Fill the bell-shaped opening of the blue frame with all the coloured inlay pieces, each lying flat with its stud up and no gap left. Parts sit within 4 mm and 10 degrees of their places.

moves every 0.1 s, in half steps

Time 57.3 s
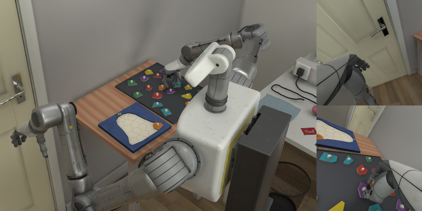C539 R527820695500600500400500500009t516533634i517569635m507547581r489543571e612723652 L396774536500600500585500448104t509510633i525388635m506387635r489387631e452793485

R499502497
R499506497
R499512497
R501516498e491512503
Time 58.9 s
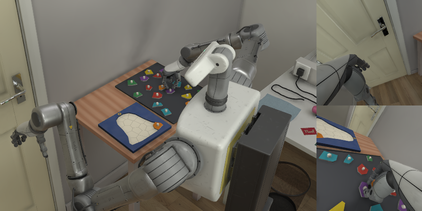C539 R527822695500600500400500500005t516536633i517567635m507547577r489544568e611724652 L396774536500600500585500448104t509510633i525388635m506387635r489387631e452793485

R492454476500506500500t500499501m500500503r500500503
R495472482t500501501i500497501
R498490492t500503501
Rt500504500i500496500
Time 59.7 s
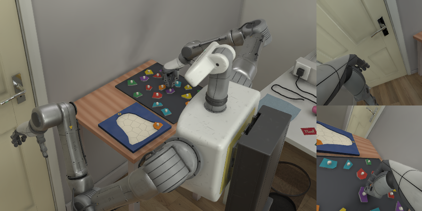C539 R526816692500600500400500503000t517543634i518558636m507547580r489544571e612719651 L396774536500600500585500448104t509510633i525388635m506387635r489387631e452793485

R502486501t499490500i499510500
R504492508502498501500
R506510513502494501500
R506522513500494500500
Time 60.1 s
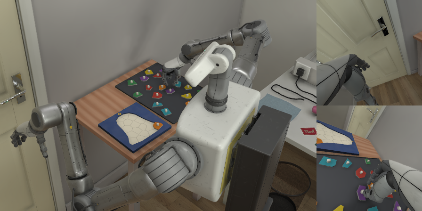C539 R527816694500600500400500500009t516533634i517568636m507547580r489544571e612719651 L396774536500600500585500448104t509510633i525388635m506387635r489387631e452793485

R504524505
R502514501
R501506496
hold
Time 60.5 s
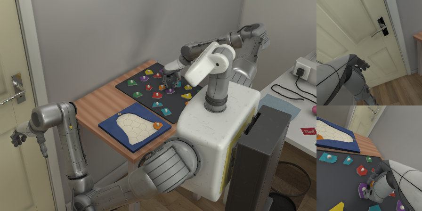C539 R527820695500600500400500500009t516533634i517568636m507547580r489544571e612723652 L396774536500600500585500448104t509510633i525388635m506387635r489387631e452793485

hold
hold
R501502498
R501506498
R501512498
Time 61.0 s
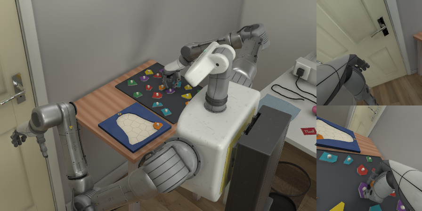C539 R527821695500600500400500500009t516533634i517568636m507547580r489544571e611724652 L396774536500600500585500448104t509510633i525388635m506387635r489387631e452793485

R500514500
R501514498
R499510497
R499504497
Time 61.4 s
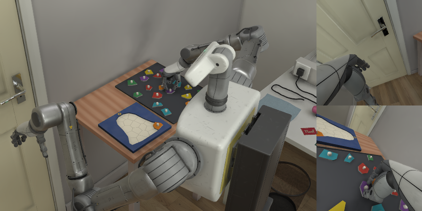C539 R527824695500600500400500500009t516533634i517568636m507547580r489544571e611726652 L396774536500600500585500448104t509510633i525388635m506387635r489387631e452793485

hold
Ri499501499
hold
Rt500502500i500497500
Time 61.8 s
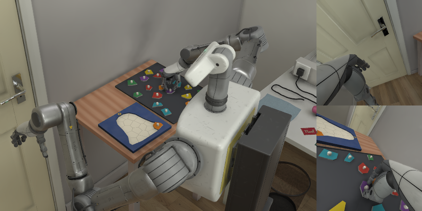C539 R527824695500600500400500500009t516533634i516568635m507547580r489544571e611727652 L396774536500600500585500448104t509510633i525388635m506387635r489387631e452793485

Rt501505500
Rt501505500i501496500
Rt501505500i501494500
Rt501505500
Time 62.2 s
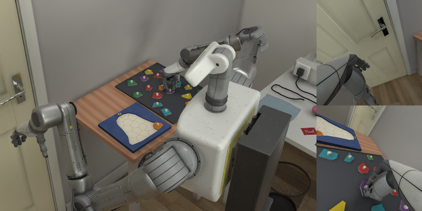C539 R527824695500600500400500500002t516538635i517563636m507547580r489544571e611727652 L396774536500600500585500448104t509510633i525388635m506387635r489387631e452793485

Rt500501500i500499500
R502496497t500503499i500498499m500500499r500500499
R502486497m500500498r500500498
R501472496t501505499i501495499m500500497
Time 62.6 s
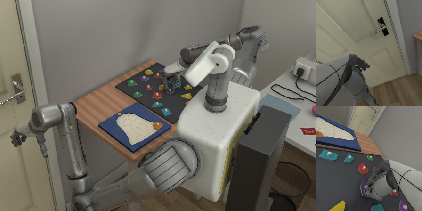C539 R527822695500600500400500500001t516538635i517563636m507547579r489544570e611726652 L396774536500600500585500448104t509510633i525388635m506387635r489387631e452793485

R495454482500504500500r500500498
R487446465500510500500
R479454448501518498500
R474472435501522498500
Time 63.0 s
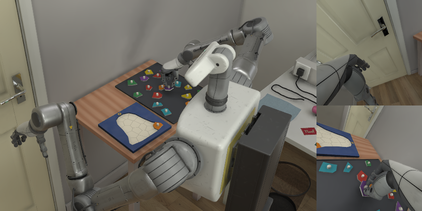C539 R524814688501600501400501509000t516538635i518563636m507547577r489544568e613716651 L396774536500600500585500448104t509510633i525388635m506387635r489387631e452793485

R469484424500524500500
R465492415499526502500e528534490
R463498411499530502500e532570488 Le499498502
R464500409501534503500e524588489
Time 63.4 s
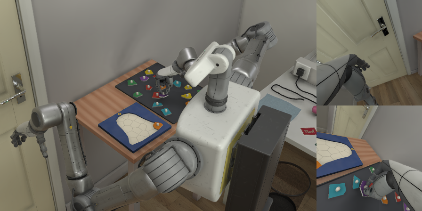C539 R517812670501600500404501528000t516538635i518563636m507547577r489544568e618720649 L396774536500600500585500448104t509510633i525388635m506387635r489387631e452793485

R458498397501538503500e512606489
R453498387501542503500e492624490
R450498383502544501500
R452500389502544501500
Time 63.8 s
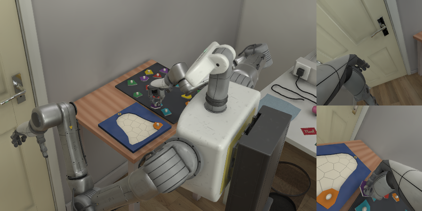C539 R507812648500600500416500555000t516538635i518563636m507547577r489544568e617744647 L396774536500600500585500448104t509510633i525388635m506387635r489387631e452793485

R457506399500540500500
R465514415500534500500
R475528436501524498500
R484534458499514497500
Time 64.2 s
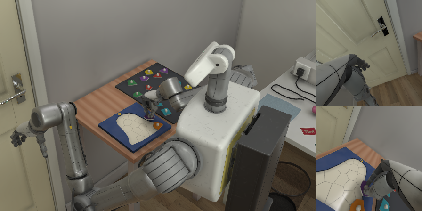C539 R501816632500600501431499572000t516538635i518563636m507547577r489544568e604768642 L396774536500600500585500448104t509510633i525388635m506387635r489387631e452793485

R493532481498506499500
R500524493e494512494
hold
R501502498
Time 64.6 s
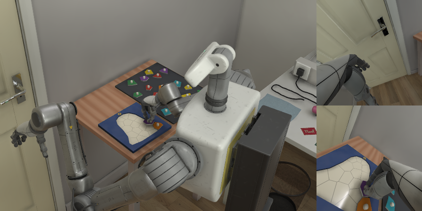C539 R500821631500600500432500573000t516538635i518563636m507547577r489544568e602773640 L396774536500600500585500448104t509510633i525388635m506387635r489387631e452793485

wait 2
R501498498
R503500499
R503504499
R503506499502502501500
R501506498
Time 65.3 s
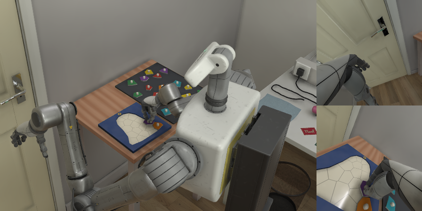C539 R500822631500600500432500573000t516538635i518563636m507547577r489544568e603773640 L396774536500600500585500448104t509510633i525388635m506387635r489387631e452793485

R503504499
R503504499
R506502499
R504500498
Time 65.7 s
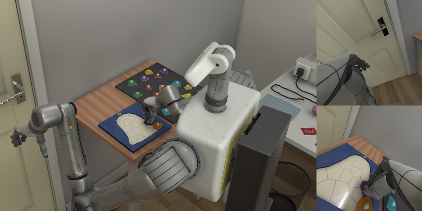C539 R501823632500600500432499574000t517539635i518563636m507547577r489544568e603774639 L396774536500600500585500448104t509510633i525388635m506387635r489387631e452793485

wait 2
R501498498t500502499i500498499
Rt500501500i500501500
Rt500499500
hold
R501496498t500499500i500501500
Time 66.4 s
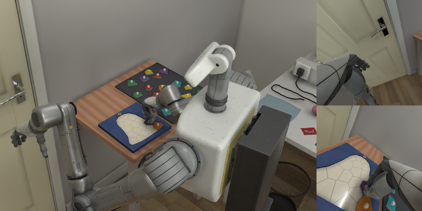C539 R501823632500600500432500574002t516537635i518564636m507547577r489544568e604773639 L396774536500600500585500448104t509510633i525388635m506387635r489387631e452793485

R501494498t500498500i500502500
R499484497t499495500i499505500
R501474498500498500500m500500502r500500502
R507466504500490500500i499503499
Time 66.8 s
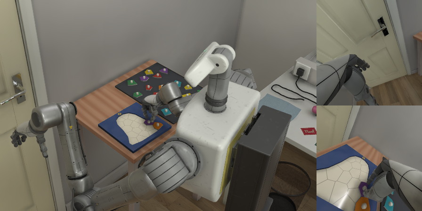C539 R501819632500600500431500573009t516533635i517568636m507547578r489544569e604772640 L396774536500600500585500448104t509510633i525388635m506387635r489387631e452793485

R514466512500480500500r500500502
R523474520500460500500t500500499m499500501
R528482526500440500500r500500501
R531488530500424500500i500499500m500500501e552356530
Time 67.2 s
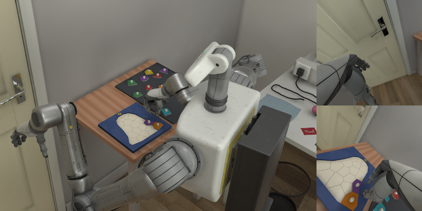C539 R505815636500600500415500553009t516533634i517569635m507547580r489544571e613756645 L396774536500600500585500448104t509510633i525388635m506387635r489387631e452793485

R529492529498416499500
R529496529498414499500
R529496529497418501500
R526494529499428502500
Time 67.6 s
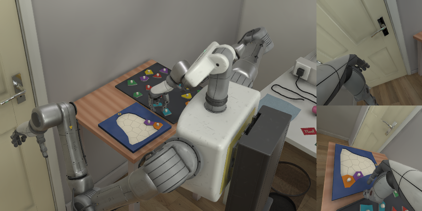C539 R511815643501600500401501489009t516533634i517568635m507547580r489544571e615727650 L396774536500600500585500448104t509510633i525388635m506387635r489387631e452793485

R523494527499440502500
R521498523500446500500
R522500522500444500500
R523502520498440499500
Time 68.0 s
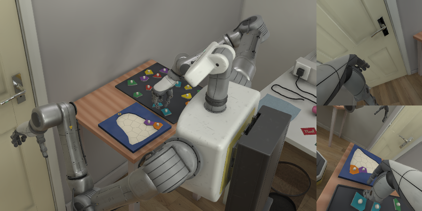C539 R516815648500600501413501451009t516533634i517568635m507547580r489544571e609715653 L396774536500600500585500448104t509510633i525388635m506387635r489387631e452793485

R523504520498442499500i500501500
R523510523498454499500
R521518519498470499500
R515522510
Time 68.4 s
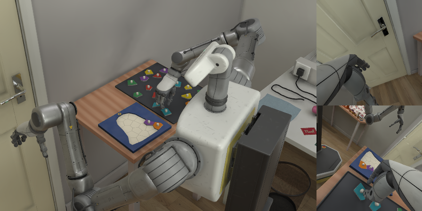C539 R520818653499600500430500429009t516533634i517569635m507547580r489544571e606719654 L396774536500600500585500448104t509510633i525388635m506387635r489387631e452793485

R508518503
hold
hold
hold
R501502498
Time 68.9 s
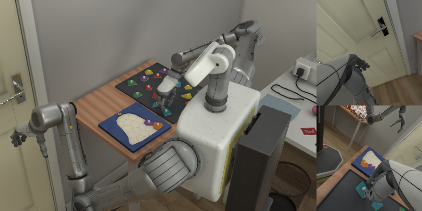C539 R521820653500600500430500429009t516533634i517569635m507547580r489544571e606721654 L396774536500600500585500448104t509510633i525388635m506387635r489387631e452793485

R499506497
R499512497
R501514498
R501514498
